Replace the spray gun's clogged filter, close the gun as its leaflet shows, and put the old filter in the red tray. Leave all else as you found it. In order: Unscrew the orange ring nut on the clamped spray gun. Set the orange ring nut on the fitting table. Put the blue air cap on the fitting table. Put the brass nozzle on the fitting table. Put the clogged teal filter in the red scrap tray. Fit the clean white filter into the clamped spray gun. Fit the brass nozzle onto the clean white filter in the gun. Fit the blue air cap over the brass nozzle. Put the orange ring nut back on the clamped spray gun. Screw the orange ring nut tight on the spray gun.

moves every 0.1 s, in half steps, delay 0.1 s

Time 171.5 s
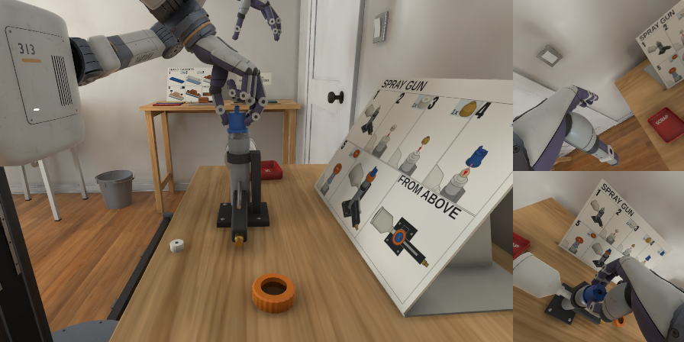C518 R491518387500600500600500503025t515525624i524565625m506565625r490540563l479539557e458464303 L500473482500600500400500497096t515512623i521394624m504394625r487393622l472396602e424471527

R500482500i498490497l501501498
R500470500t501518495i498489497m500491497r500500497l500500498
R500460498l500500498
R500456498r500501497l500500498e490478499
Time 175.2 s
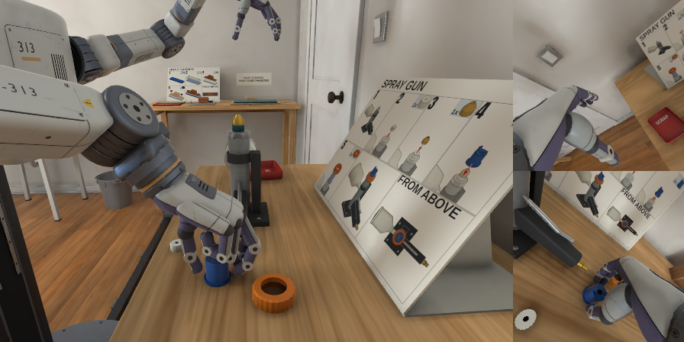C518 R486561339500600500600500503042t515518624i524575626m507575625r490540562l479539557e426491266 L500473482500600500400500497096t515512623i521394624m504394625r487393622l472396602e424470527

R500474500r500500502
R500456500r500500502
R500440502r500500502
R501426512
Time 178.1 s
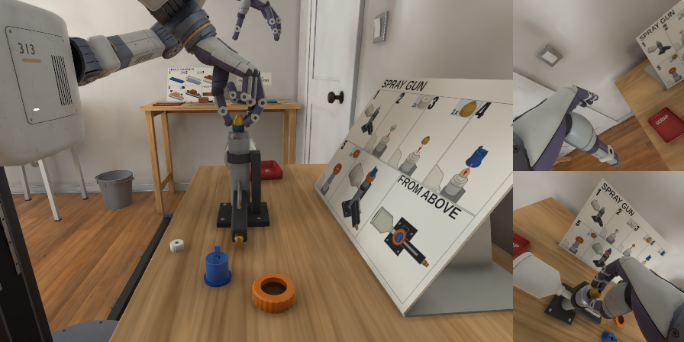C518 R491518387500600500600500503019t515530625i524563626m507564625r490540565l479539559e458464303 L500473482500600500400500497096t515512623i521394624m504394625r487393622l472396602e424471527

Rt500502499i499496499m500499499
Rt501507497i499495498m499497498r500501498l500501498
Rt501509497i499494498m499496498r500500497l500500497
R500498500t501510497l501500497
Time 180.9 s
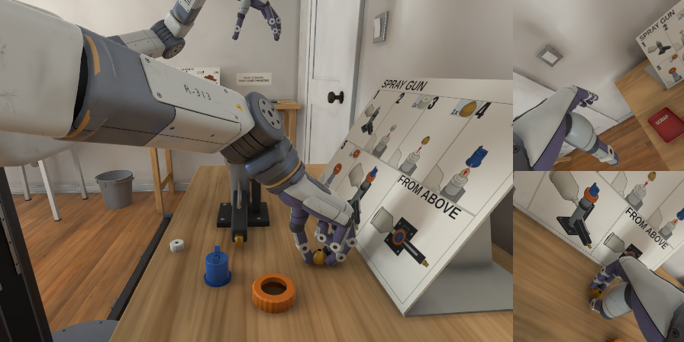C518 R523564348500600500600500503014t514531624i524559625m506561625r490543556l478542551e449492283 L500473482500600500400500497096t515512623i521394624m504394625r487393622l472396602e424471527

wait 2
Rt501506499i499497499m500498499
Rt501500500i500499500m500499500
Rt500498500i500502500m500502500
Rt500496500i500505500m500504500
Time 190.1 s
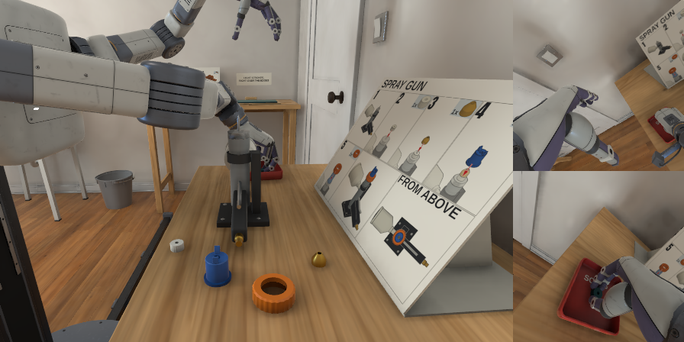C518 R502563453500600500600500503013t515533624i524559625m506564624r490543556l478542551e467507369 L500473482500600500400500497096t515512623i521394624m504394625r487393622l472396602e424470527

Rt500505499i499497499m500498500
Rt500502500i500499500m500499500
Rt500499500i500501500m500501500
Rt500497500i500503500m500503500
Rt500495500i500506500m500505500
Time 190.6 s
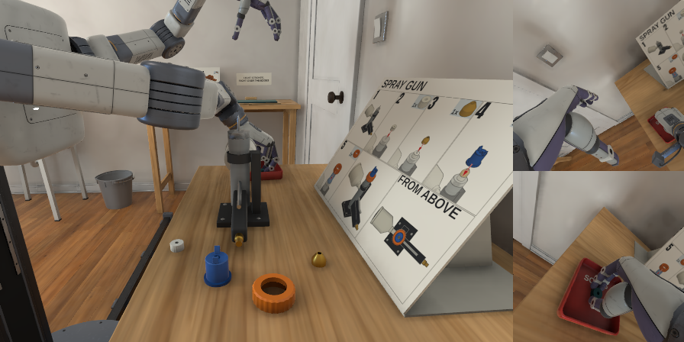C518 R502563453500600500600500503015t515533624i524559626m506565625r490543556l478542551e467507369 L500473482500600500400500497096t515512623i521394624m504394625r487393622l472396602e424470527

Rt500493500i500510500m500506500r500498503l500499501
Rt500492500i500510500m500503501r500497504l501498505
Rt500493500i500509500m500499501r500498507l500499504
R500498500l500499503
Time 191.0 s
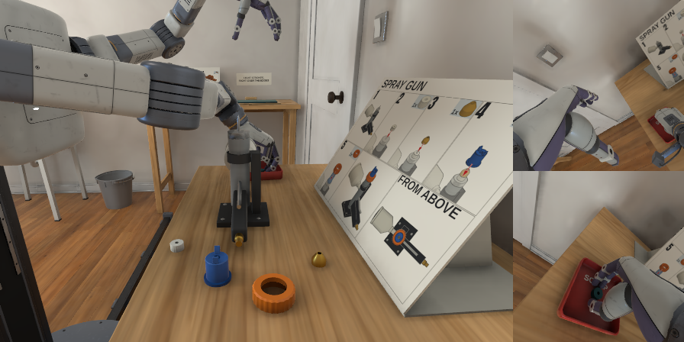C518 R502563453500600500600500503028t515527624i524568625m506570625r490541558l478541553e467507369 L500473482500600500400500497096t515512623i521394624m504394625r487393622l472396602e424470527

R500484500t500498500i500502500m500498500r500500504l500500502
R500464500t500502500i500497500
R500440498500504500500i500496500r500500502l500500502
R498422496500508500500r500500502
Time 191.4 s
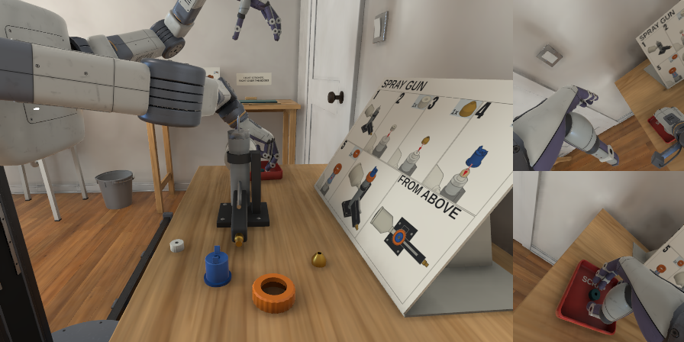C518 R502559453500600500600500503032t515523624i524572625m506568625r490540564l478540557e467505369 L500473482500600500400500497096t515512623i521394624m504394625r487393622l472396602e424470527

R495408488500510500500i500498500l500500502e508450495
R490400479500510500500e509442489
R487398463500512500500e510420475 Le498496500
R482406451500514500500l501499501e509404463
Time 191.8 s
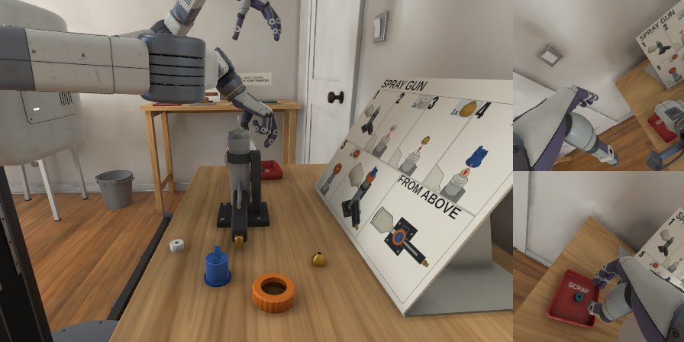C518 R501540451500600500600500497029t515525624i524568625m506568625r490540566l478540559e469495368 L500473482500600500400500497096t515512623i521394624m504394625r487393622l472396602e424470527

R477416438498514500500e504402451
R474424430498512502500e499408444
R469440420500512502500e496420432
R466450411500514502500e495438424
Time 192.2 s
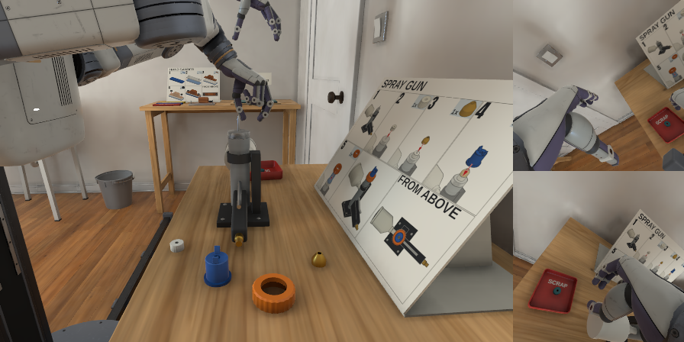C518 R496522438500600500599500487028t515525624i524568625m506568625r490540566l479539560e470475358 L500473482500600500400500497096t515512623i521394624m504394625r487393622l472396602e423470527

R464462405498514500500e491446418
R461472401498514500500e485446417
R461484399500512502500e476444414
R461496397500512502500e474456412
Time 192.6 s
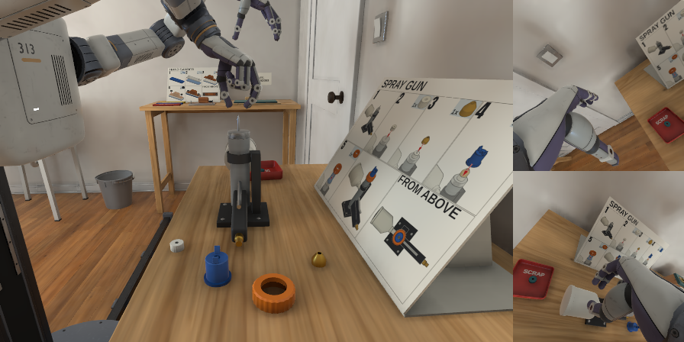C518 R490513421501600500598499479028t515525624i524568625m506568625r490540566l479539560e468462341 L500473482500600500400500497096t515512623i521394624m504394625r487393622l472396602e423470527

R461506399498514502500e475472416
R461514399498514502500e469470420
R463524401498514502500e469480418
R463532403500512502500e473504420
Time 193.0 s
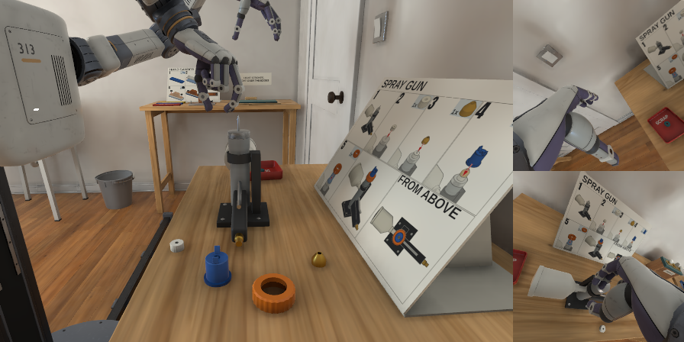C518 R480513397501600500595499468028t515525624i524568625m506568625r490540566l479539560e462454322 L500473482500600500400500497096t515512623i521394624m504394625r487393622l472396602e423470527

R464542405500512502500e475518422
R464550409498514502500
R467560419498514500500
R472568426498514500500
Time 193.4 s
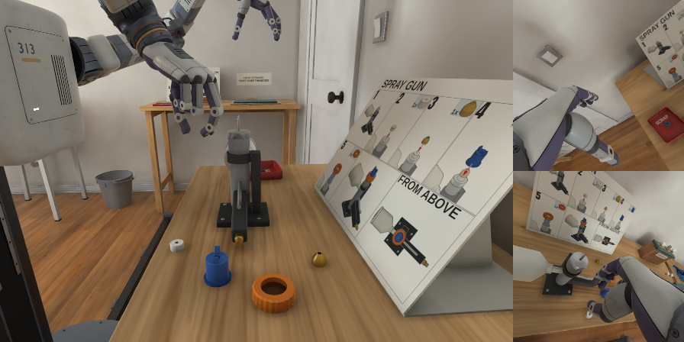C518 R474520379500600501592500460028t515525624i524568625m506568625r490540566l479539560e457457305 L500473482500600500400500497096t515512623i521394624m504394625r487393622l472396602e423470527

R474578434500512500500
R479588446500512500500
R485594461500512500500e509552489
R490592477498512500500
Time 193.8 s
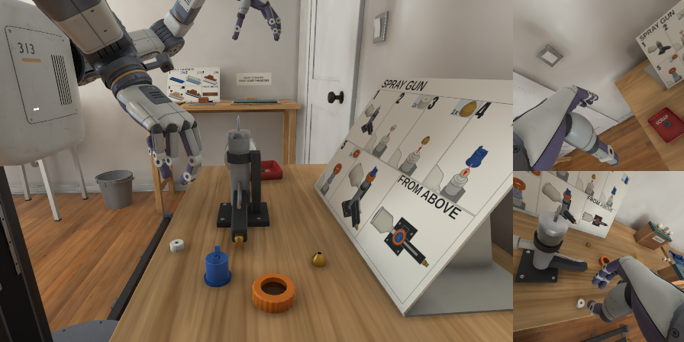C518 R467538362500600501587500451028t515525624i524568625m506568625r490540566l479539560e455468295 L500473482500600500400500497096t515512623i521394624m504394625r487393622l472396602e423470527

R495572490498508500500
R500550496
R500524498
R500508500
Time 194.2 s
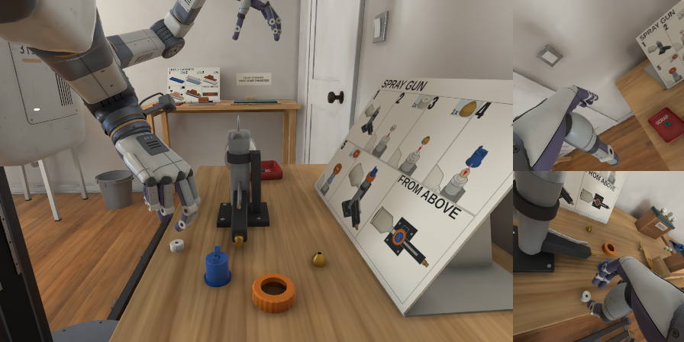C518 R466554359500600500584500446028t515525624i524568625m506568625r490540566l479539560e458477297 L500473482500600500400500497096t515512623i521394624m504394625r487393622l472396602e423470527

hold
hold
R500510500t500497500i500503500m500503500
R500522500
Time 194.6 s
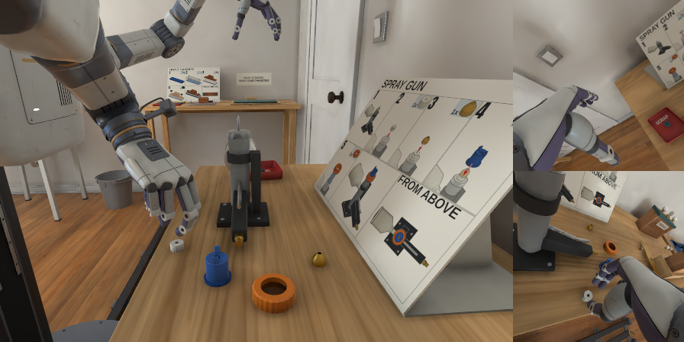C518 R466555359500600500584500446028t515525624i524568625m506568625r490540566l479539560e459478297 L500473482500600500400500497096t515512623i521394624m504394625r487393622l472396602e423470527

R500532498m500503500
R502532500
R500528500
R500522500
